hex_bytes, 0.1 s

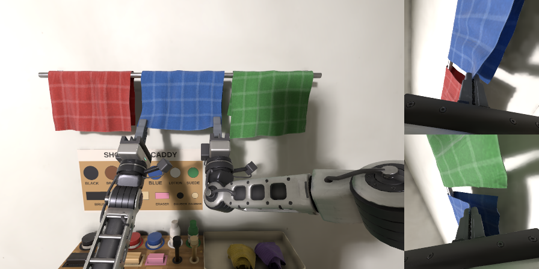R 42 61 550, 0 -73 68, 0 68 73, 2. L -164 67 545, 3 -73 68, 3 68 73, 2. Base. Head -3 10. Camera 1308, 0 17 99, 100 0 0

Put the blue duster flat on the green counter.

8037A17C37847F880BF917FE7A37C67808407C8F92800800800800800
